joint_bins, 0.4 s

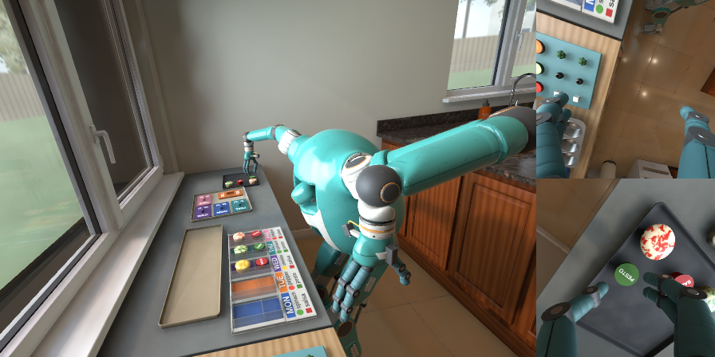R joints 143 136 -138 47 104 -80 -95, 120 -815 59, 4 2 -100, 85 53 4, 47, tips 0 -33 145, 12 32 147, -12 32 147. L joints 90 143 -73 130 -66 78 -168, 252 483 192, -1 2 -100, -100 -5 1, 126, tips 0 83 141, 12 -82 142, -12 -82 142. Torso joints 410. Base. Camera 558 800 604, -30 -89 -34, -93 35 -9

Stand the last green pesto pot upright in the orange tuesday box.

141 130 112 124 127 135 126 96 128 128 128 128 128 128 128 128 128 128 128 128 128 128 128 128 255 128 128 128 128 128 128 128 128 128 128 128 128 128
